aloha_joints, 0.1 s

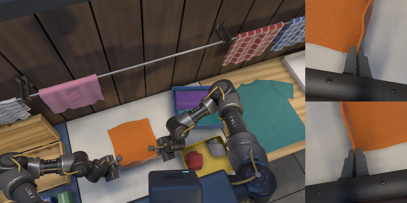R joints 69 22 -119 120 -46 -39 80, 330 -86 113, 9 28 -96, 99 4 10, 3. L joints 67 35 -122 122 -27 -38 63, 328 125 111, 11 -40 -91, -99 -4 -10, 3. Torso joints 881. Camera 109 27 1284, 39 -13 -91, -31 -95 0
[1.176, 0.614, -2.137, 2.137, -0.475, -0.662, 1.095, 0.03, 1.209, 0.383, -2.071, 2.091, -0.807, -0.689, 1.397, 0.03, 0.881]

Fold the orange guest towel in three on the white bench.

[1.193, 0.602, -2.124, 2.031, -0.506, -0.486, 1.121, 0.00, 1.206, 0.391, -2.051, 1.983, -0.788, -0.528, 1.333, 0.02, 0.882]
